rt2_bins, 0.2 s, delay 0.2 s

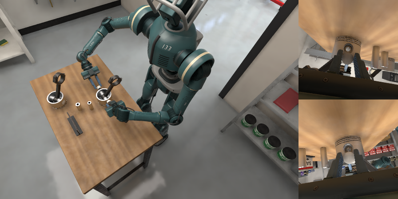R 422 -206 926, -1 80 -60, -100 -1 0, 27. L 423 -36 928, -1 -80 -60, 100 -1 -1, 27. Base. Camera 617 522 1876, -37 -40 -84, -80 59 7

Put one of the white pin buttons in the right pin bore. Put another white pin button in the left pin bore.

0 128 132 123 127 128 128 255 128 123 123 128 128 128 255 128 128 128
